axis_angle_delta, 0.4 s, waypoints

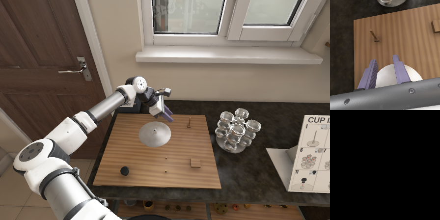R 742 -177 120, -11 -59 -80, -98 21 -1, 32. Base. Head -15 43. Camera 250 -22 640, 71 -19 -68, -26 -97 0

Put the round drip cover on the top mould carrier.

position: 0.6 7.6 -4.2; rotation: -0.92 0.23 -0.32 8.5
base: 0.0 0.0 0.0
